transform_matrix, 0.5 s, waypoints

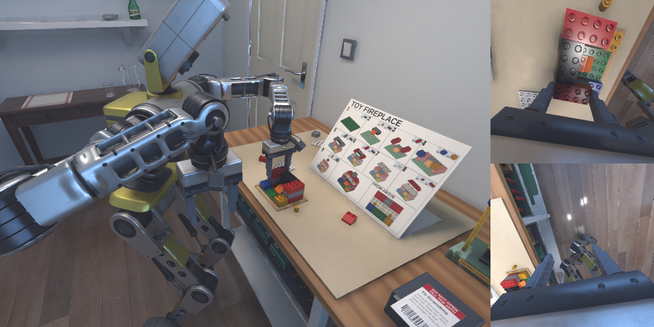R 289 -320 223, 0 0 -100, -77 -64 0, 73. L 379 93 74, 0 0 -100, -77 -64 0, 63. Base. Camera 442 -704 588, -19 83 -52, 97 23 1
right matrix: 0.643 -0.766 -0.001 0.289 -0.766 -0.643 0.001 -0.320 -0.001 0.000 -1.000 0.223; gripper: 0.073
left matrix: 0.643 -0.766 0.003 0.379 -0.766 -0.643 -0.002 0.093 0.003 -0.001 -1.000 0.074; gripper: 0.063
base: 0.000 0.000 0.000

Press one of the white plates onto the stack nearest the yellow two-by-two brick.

right matrix: 0.643 -0.766 -0.002 0.290 -0.766 -0.643 0.001 -0.320 -0.002 0.001 -1.000 0.223
left matrix: 0.643 -0.766 0.002 0.379 -0.766 -0.643 -0.002 0.093 0.003 0.000 -1.000 0.073; gripper: 0.078
